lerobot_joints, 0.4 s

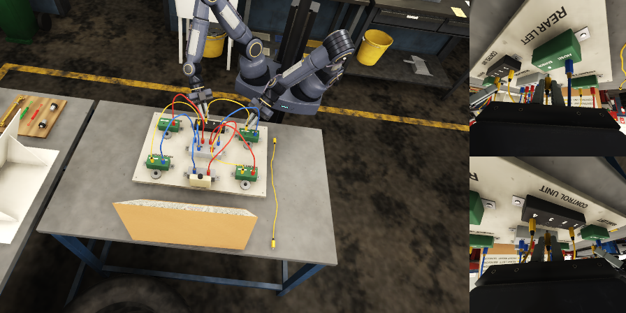R joints 39 25 5 120 59 30 -136, 439 -282 81, 50 49 -71, -70 71 0, 12. L joints -28 47 15 126 -133 40 130, 418 -75 89, 62 -34 -71, 47 88 0, 12. Torso joints 580. Base. Camera 1311 44 1108, -57 -10 -82, -31 94 10
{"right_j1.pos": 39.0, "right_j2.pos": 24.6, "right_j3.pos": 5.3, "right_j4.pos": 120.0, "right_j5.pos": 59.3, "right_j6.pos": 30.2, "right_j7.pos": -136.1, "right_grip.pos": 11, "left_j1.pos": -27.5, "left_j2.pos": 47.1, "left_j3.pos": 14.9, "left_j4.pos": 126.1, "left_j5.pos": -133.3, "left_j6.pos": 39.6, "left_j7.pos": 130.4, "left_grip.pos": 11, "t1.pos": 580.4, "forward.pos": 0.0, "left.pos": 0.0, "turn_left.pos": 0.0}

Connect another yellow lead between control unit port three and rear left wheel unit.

{"right_j1.pos": 39.2, "right_j2.pos": 24.9, "right_j3.pos": 5.4, "right_j4.pos": 120.0, "right_j5.pos": 59.5, "right_j6.pos": 30.0, "right_j7.pos": -136.5, "right_grip.pos": 0, "left_j1.pos": -27.1, "left_j2.pos": 47.6, "left_j3.pos": 14.9, "left_j4.pos": 125.9, "left_j5.pos": -133.9, "left_j6.pos": 39.9, "left_j7.pos": 130.5, "left_grip.pos": 0, "t1.pos": 580.3, "forward.pos": 0.0, "left.pos": 0.0, "turn_left.pos": 0.0}
